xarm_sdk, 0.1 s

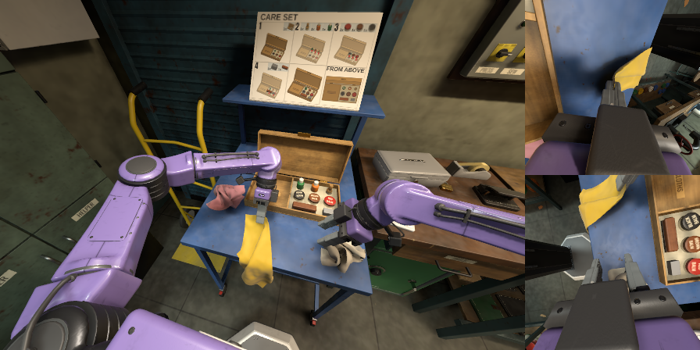R 406 -77 960, 0 50 -87, 100 2 1, 43. L 453 120 874, -50 0 -87, -87 -1 50, 2. Base. Camera 130 22 1412, 69 20 -69, 27 -96 0
right.set_servo_cartesian([405.6, -77.2, 959.9, 179.6, -29.8, 91.3])
right.set_gripper_position(387)
left.set_servo_cartesian([452.5, 120.3, 873.9, 150.0, 0.1, -89.3])
left.set_gripper_position(16)
base.move(0.0, 0.0, 0.0)

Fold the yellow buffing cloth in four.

right.set_servo_cartesian([405.3, -76.9, 960.1, 179.6, -29.9, 91.3])
left.set_servo_cartesian([476.2, 120.7, 882.9, 151.0, 0.0, -89.2])
left.set_gripper_position(0)
base.move(0.1, 0.0, 0.0)
